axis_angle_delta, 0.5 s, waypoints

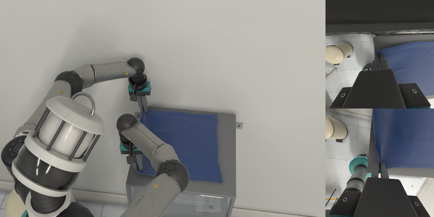R 352 150 922, 8 -7 -99, 75 -65 11, 5. L 531 362 922, 10 -5 -99, 74 -66 11, 4. Camera -63 -511 2070, 42 53 -74, 79 -61 1

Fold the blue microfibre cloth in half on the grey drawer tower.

right position: -4.4 4.2 7.0; rotation: -0.07 -0.22 -0.97 0.8; gripper: 0.7
left position: -4.5 4.0 7.1; rotation: 0.66 -0.73 0.18 2.3; gripper: 0.0
